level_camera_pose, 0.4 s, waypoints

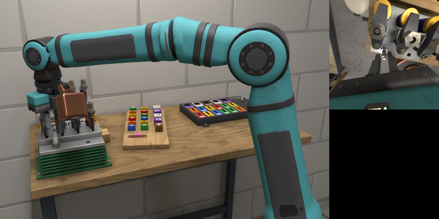R -320 392 875, 0 100 -1, 68 1 73, 20. Base. Camera 531, 0 35 94, 100 0 0
R420598469500600499568501573020 B500500500

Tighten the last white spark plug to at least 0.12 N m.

R420598469500600499553500585020
